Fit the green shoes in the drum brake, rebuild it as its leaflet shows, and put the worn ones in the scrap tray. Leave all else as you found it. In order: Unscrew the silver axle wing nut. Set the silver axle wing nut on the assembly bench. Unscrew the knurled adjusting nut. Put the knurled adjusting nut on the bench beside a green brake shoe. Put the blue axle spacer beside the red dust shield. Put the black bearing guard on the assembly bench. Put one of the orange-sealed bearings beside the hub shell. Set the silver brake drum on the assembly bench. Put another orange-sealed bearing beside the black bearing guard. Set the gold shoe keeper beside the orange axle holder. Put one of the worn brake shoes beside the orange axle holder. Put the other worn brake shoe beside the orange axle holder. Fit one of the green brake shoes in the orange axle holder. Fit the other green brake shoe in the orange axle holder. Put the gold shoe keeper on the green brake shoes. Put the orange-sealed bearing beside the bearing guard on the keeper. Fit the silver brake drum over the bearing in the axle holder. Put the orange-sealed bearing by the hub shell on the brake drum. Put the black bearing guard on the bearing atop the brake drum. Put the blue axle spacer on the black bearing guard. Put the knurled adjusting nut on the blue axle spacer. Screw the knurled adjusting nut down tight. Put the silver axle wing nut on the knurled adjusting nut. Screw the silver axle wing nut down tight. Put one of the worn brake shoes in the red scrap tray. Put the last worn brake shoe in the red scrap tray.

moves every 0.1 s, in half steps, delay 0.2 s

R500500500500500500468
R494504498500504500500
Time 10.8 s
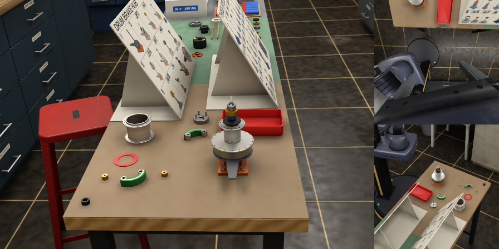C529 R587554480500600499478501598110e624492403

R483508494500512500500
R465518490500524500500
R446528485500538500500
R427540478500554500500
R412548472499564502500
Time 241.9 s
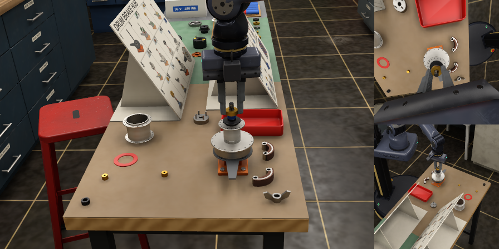C529 R513610457500600500599500483024e578503430

R502500501499542502500
R502500501500532500500
R502500501500520500500
R502500501500498500500
R500500500500494500500
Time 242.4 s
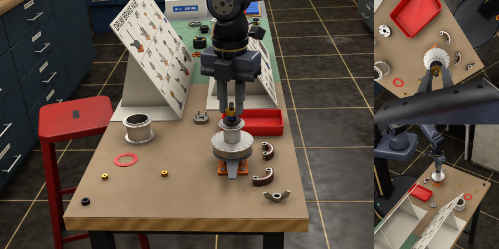C529 R513610457500600500587500450024e578503430

hold
hold
hold
R500500500500500500512
hold
hold
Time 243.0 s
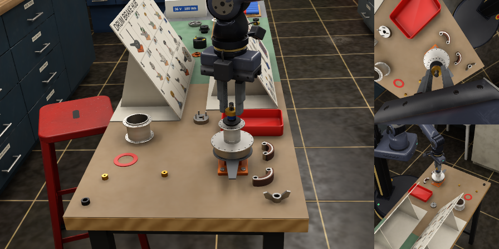C529 R513610457500600500587500451027e578503430

R503498499
hold
R502486501
R502472501500500500494
R503450497
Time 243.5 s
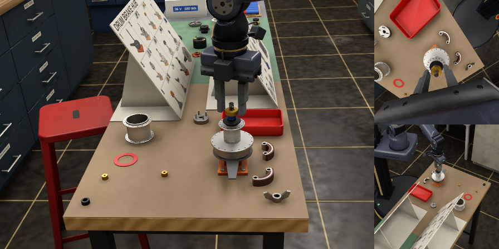C529 R513609457500600500587500451036e578503429

R505436493500498500500
R509448486500480500500
R515478478500458500500
R519510464500434500500
R525534454500412500500
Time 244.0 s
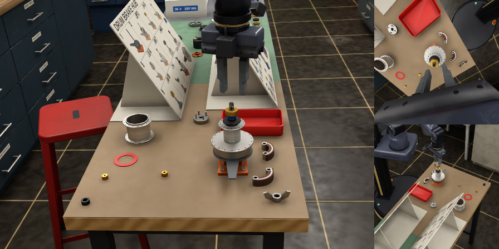C529 R515597454500600500594500466030e585499426

R530550447500404500500
R531554445500402500500
R531554445502402501500
R533556444502400501500
R533556444500400500500
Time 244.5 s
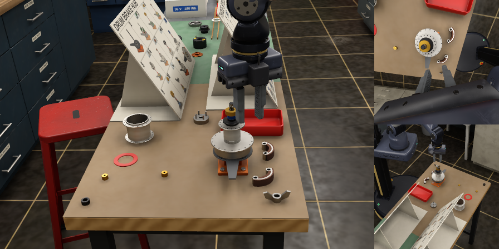C529 R522610440500600500586500551030e587498422

R530554447501402498500
R527554450500406500500
R526552452500410500500
R520544469500440500500
R510536484500474500500
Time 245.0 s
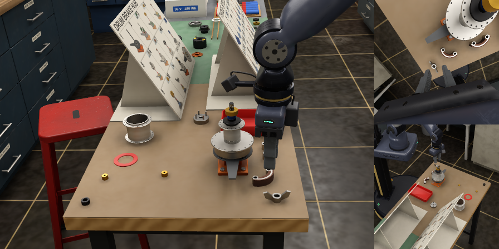C529 R530625425500600500512500599030e583499418

R504520495
R501506498
hold
hold
R501514503
R501528503
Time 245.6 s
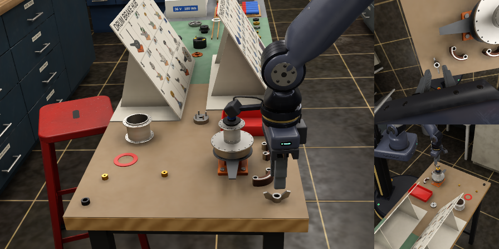C529 R532630423500600500500500600030e579501417

R500538500
R500542500
R500534500
R502520501
R502508501
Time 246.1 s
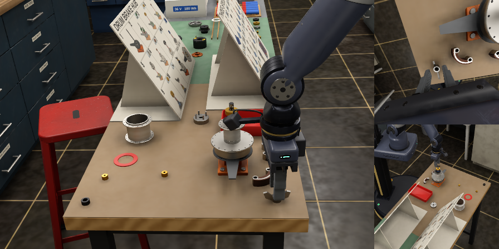C529 R532639423500600500500500600030e571505418

hold
hold
R500500500500500500470
hold
hold
hold
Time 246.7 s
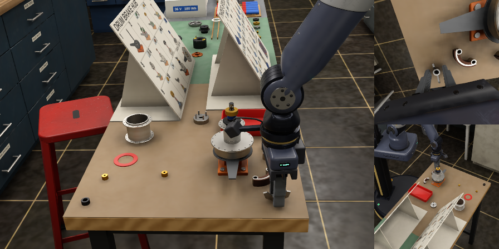C529 R532641423500600500500500600026e570506418

hold
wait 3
R502484501
R501468503
R500442506
R493418514500494500500
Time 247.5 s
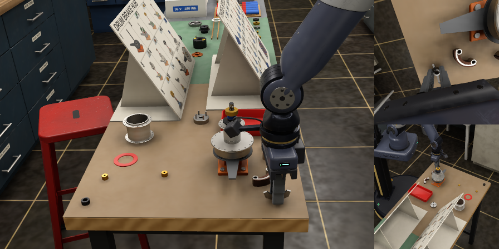C529 R532639423500600500500500600017e573504418

R483408534500462500500
R471410556500428500500
R462414569500412500500
R459418577502406501500
R459418579502406501500
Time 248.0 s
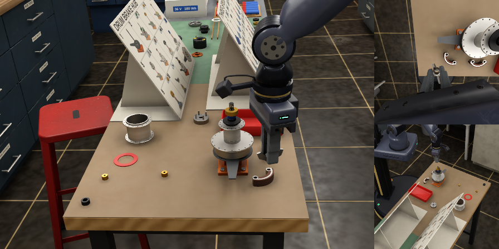C529 R527619431499600499472500596017e585498419

R459422577502408501500
R465436568502416501500
R473460552500430500500
R479492539500450500500
R484520526500472500500
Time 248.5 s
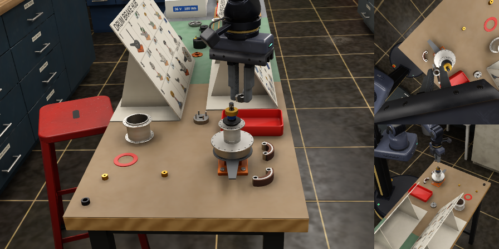C529 R516597452499600498407500536017e586499426

R491530512502488501500
R499530504
R502518501
hold
hold
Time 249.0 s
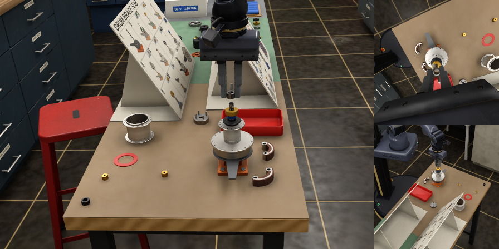C529 R513602457500600498401500517017e581501429

R501502498
R501508498
R501512498
R502512501
R502510501
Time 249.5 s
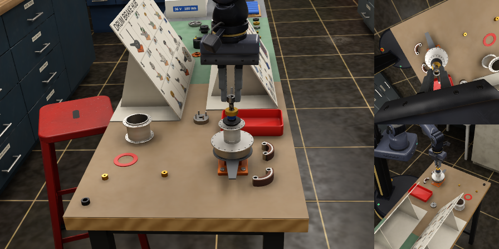C529 R513604457500600498401500517017e580502429

R500510500
R500510500
R500508500
R500504500499500502500
hold
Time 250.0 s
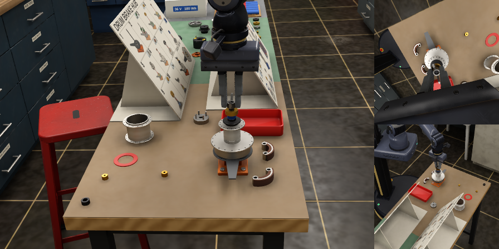C529 R513607457500600498401500517017e579502429

hold
R500504500500546500500
R500504500498594499500
R500504500498612499500
R500504500498614499500
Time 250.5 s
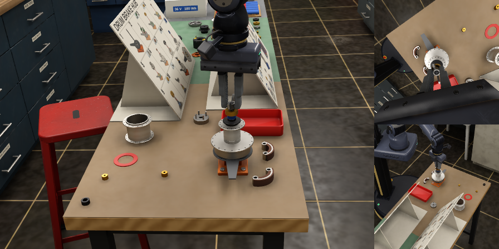C529 R513607457499600498413500549017e579502429

R500504500496614499500
R500504500497614497500
R500504500497614497500
R500504500496616499500
R500504500498614499500
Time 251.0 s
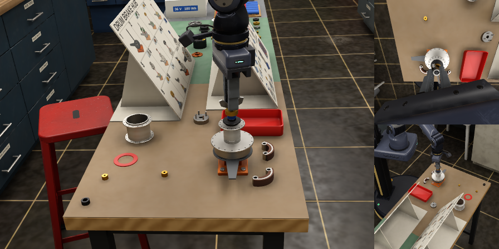C529 R513607457499600498503502600017e579502429

R500504500496612499500
R500504500496614499500
R500504500496614499500
R500504500498614499500
R500504500498614499500
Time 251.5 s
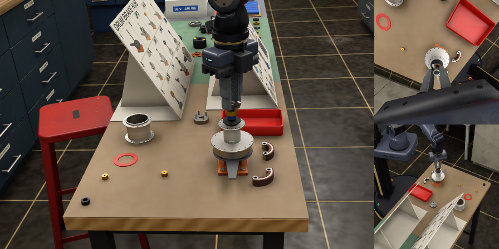C529 R513607457499600498589501545017e579502429

R500504500496614499500
R500504500496612499500
R500504500499612497500
R500504500499614497500
R500504500498616499500
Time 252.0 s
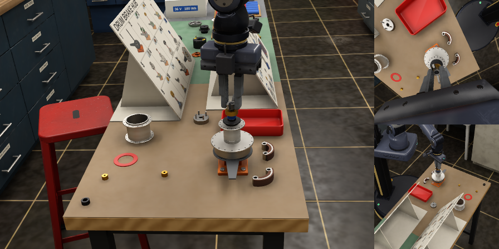C529 R513607457499600498583500444017e579502429

R500504500498614499500
R500504500496612499500
R500504500496606499500
R500504500499568497500
R500502500498524499500
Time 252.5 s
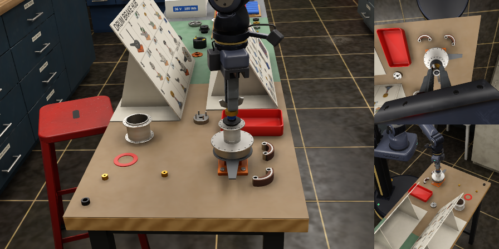C529 R513607457499600498501498400017e580502429

hold
hold
R500500500500500500500
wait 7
R500500500500500500540
hold
hold
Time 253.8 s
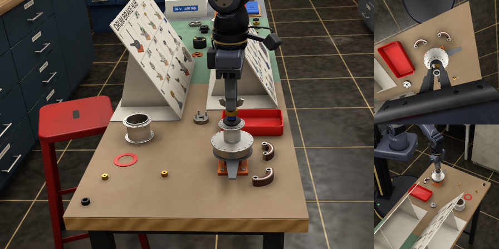C529 R513607457499600498482498402017e580502429

hold
hold
hold
hold
R502500501500470500500
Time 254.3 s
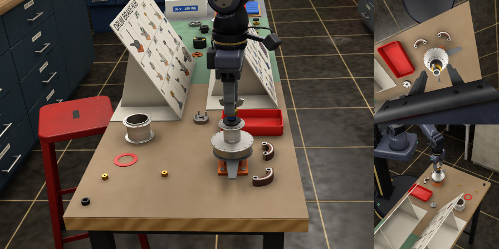C529 R513607457499600498482498402057e579502429

R502502501500422500500
R500502500501392503500
R500500500501382503500
R503498499501382503500
R503498499501382503500
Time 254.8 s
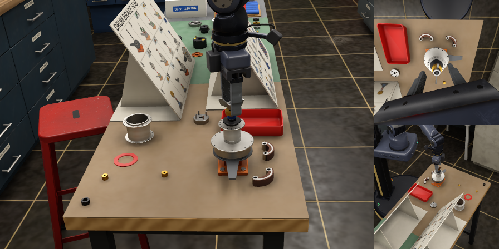C529 R513608457499600498541499409057e579502430

R500498500502382501500
R500500500502382501500
R500500500501382503500
R502498501501382503500
R502498501501382503500
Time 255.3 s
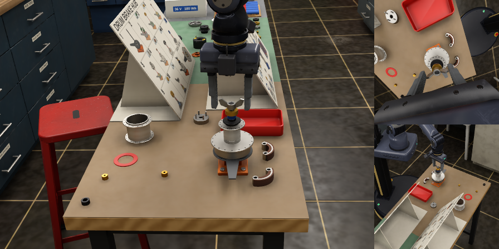C529 R513607457500600498600500498057e579502430

R503500499502382501500
R503500499502384501500
R500500500501384503500
R500498500501382503500
R502498501502382501500
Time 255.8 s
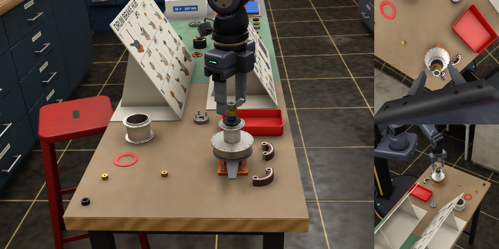C529 R513607457499600498545502589057e579502430

R502498501502382501500
R500500500501384503500
R500500500501384503500
R503500499501384503500
R503498499501384503500
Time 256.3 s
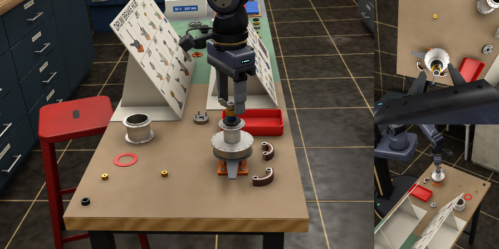C529 R513607457499600498439501579057e579502430

R502498501501382503500
R500498500503382503500
R500500500503382503500
R500498500502384501500
R502498501502384501460
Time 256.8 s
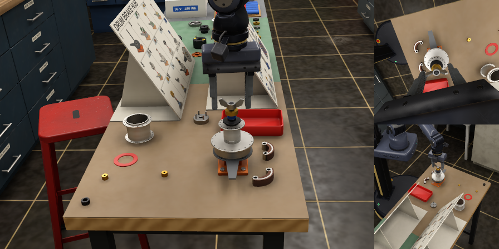C529 R513607457499600498402499479057e579502430

R503500499501414503460
R503500499499460502460
R500498500500492500460
R500498500500500500467
hold
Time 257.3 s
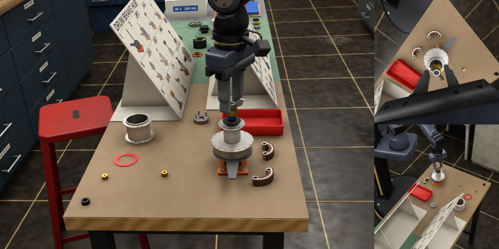C529 R513607457499600498441498419029e579502430

hold
hold
R500500500500502500500
R500500500500530500500
R500500500500574500500
R501500498498602499500
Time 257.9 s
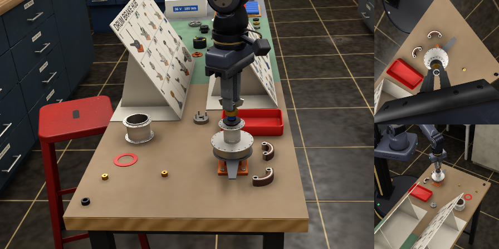C529 R513607457500600498441498419016e579502430

R501500498498608499500
R501500498497608497500
R501500498496608499500
R501500498498612499500
R500500500499608497500
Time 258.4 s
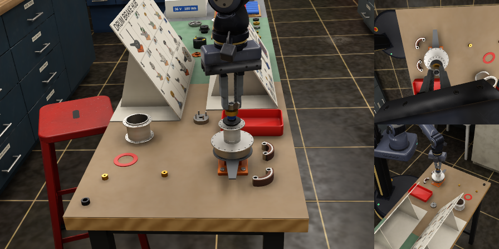C529 R513607457500600498400500505016e579502430

R500500500496608499500
R500500500498608499500
R500500500498610499500
R498500499496610499500
R498500499497610497500
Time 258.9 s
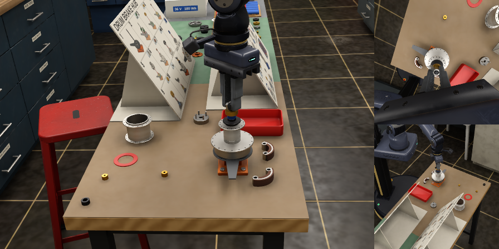C529 R513607457499600499454501589016e580502429

R498498499496608499500
R500498500498608499500
R500498500498608499500
R500498500498610499500
R500498500498610499500
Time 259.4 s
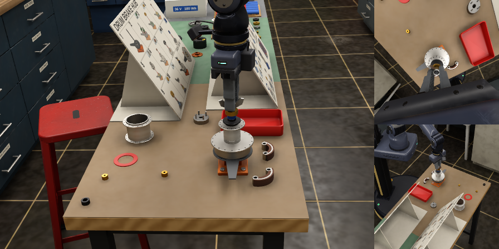C529 R513607457500600498554501584016e579502429

R499498502498610499500
R499498502498610499500
R499498502498610499500
R499498502498608499500
R500498500498610499500
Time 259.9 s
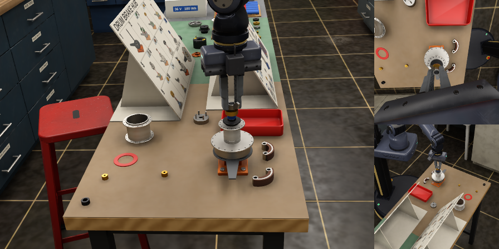C529 R513607457500600498600500505016e579502429

R500498500498608499500
R500498500498610499500
R502498501498610499500
R502498501496608499500
R502498501496610499500
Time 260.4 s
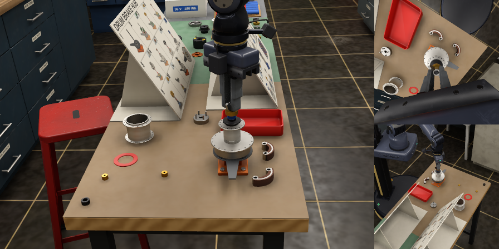C529 R513607457499600499546499411016e579502429

R502498501499582497500
R502498501499536497500
R502498501498508499500
hold
R502498501500500500540
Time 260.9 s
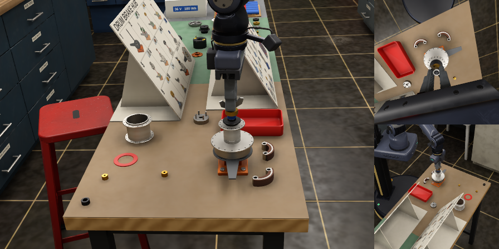C529 R513607457500600498480498402016e579502430

R500498500500500500540
R501498498498498499536
hold
R502500501
hold
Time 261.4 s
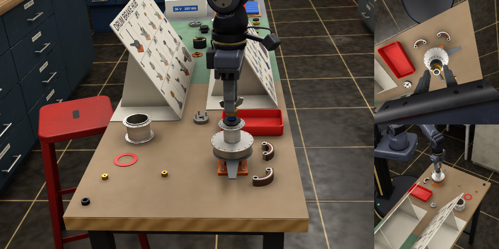C529 R513607457500600498480498402043e579502430

hold
R503500499499470502500
R503500499501422503500
R500498500501394503500
R500498500502384501500
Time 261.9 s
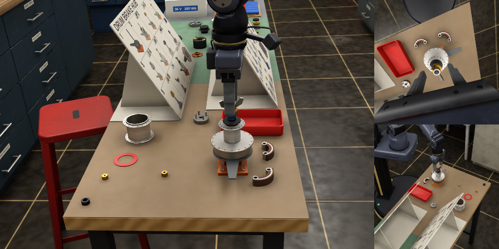C529 R513607457499600498498498400057e579502430

R502498501502384501500
R503500499501384503500
R500500500501384503500
R500498500501384503500
R500498500501382503500
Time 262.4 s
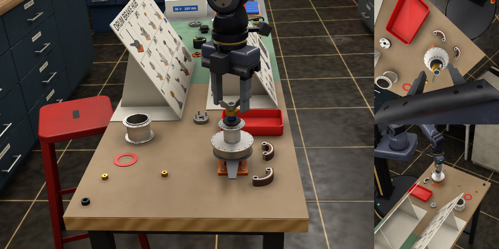C529 R513607457500600498587499451057e579502430

R502498501501384503500
R502500501502386501500
R503500499502384501500
R501498498501384503500
R500498500501386503500
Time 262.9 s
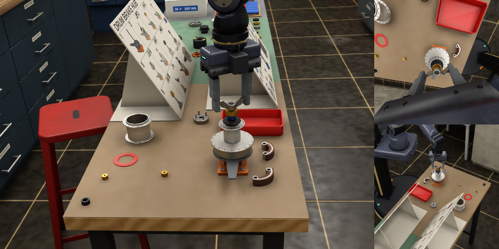C529 R513607457500600498582501557057e579502430

R502498501502386501500
R502500501502384501500
R500500500501384503500
R500500500501384503460
R503498499502414501460
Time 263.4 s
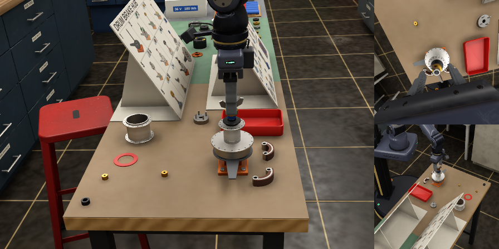C529 R513607457500600498486502599057e579502430

R503498499500462500460
R502498501500492500460
R502500501500500500465
R500500500
hold
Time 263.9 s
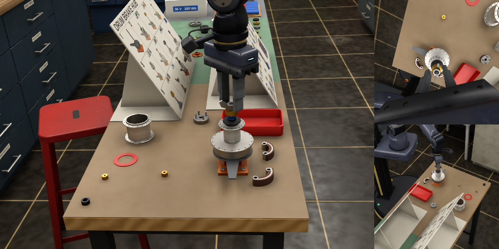C529 R513607457500600498440502580022e579502430

hold
hold
R500500500500532500500
R500500500500578500500
R500500500498606499500
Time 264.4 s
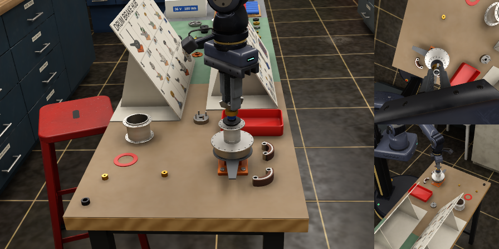C529 R513607457500600498443502582016e579502430

R500500500498614499500
R500500500499616497500
R500498500497616497500
R500498500496616499500
R500498500498614499500
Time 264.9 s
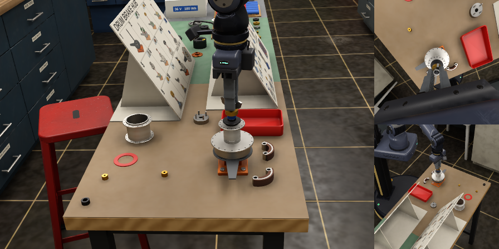C529 R513607457500600499540501592016e579502429

R500498500498616499500
R500498500498616499500
R500498500498616499500
R500498500498616499500
R500498500498614499500
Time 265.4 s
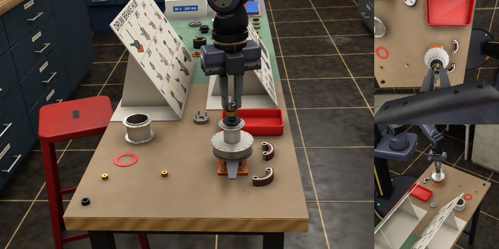C529 R513607457500600498600500494016e579502429

R500498500498616499500
R500498500498616499500
R500498500498614499500
R500498500499618497500
R500498500497616497500
